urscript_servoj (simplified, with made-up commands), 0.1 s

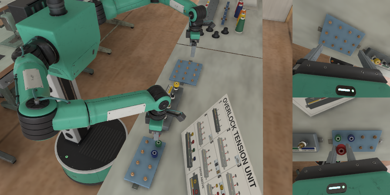R joints 102 43 -110 94 -83 78 -142, 628 -248 111, 0 -1 -100, 20 -98 1, 27. L joints 98 54 -96 92 -85 90 -126, 627 346 169, 0 0 -100, 27 -96 0, 110. Torso joints 630. Base. Camera 799 -753 848, -28 66 -70, 93 37 -2
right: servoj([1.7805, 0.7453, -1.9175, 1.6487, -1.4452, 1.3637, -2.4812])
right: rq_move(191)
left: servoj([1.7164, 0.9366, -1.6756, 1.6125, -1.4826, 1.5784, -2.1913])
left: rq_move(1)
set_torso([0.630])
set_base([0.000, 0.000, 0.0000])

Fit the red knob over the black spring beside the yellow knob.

right: servoj([1.7623, 0.6563, -1.8885, 1.6521, -1.4446, 1.3626, -2.4990])
right: rq_move(203)
set_base([0.000, 0.000, 0.0002])
